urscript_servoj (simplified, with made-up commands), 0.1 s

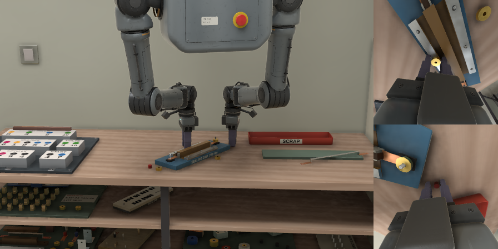R joints 4 1 -4 79 -6 -83 -56, 449 -217 20, 0 0 -100, 91 -41 0, 25. L joints 6 -4 -35 80 -2 -87 -56, 391 -4 45, 0 0 -100, -100 6 0, 27. Torso joints 635. Base. Camera -1661 488 713, 94 -23 -27, -24 -97 -1
right: servoj([0.0703, 0.0104, -0.0704, 1.3861, -0.0968, -1.4516, -0.9847])
right: rq_move(188)
left: servoj([0.0987, -0.0672, -0.6109, 1.3964, -0.0371, -1.5108, -0.9839])
left: rq_move(182)
set_torso([0.635])
set_base([0.000, 0.000, 0.0000])

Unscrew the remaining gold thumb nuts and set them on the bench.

right: servoj([0.0546, 0.0023, -0.0760, 1.4896, -0.1007, -1.5407, -0.9738])
right: rq_move(169)
set_base([0.000, 0.000, -0.0002])
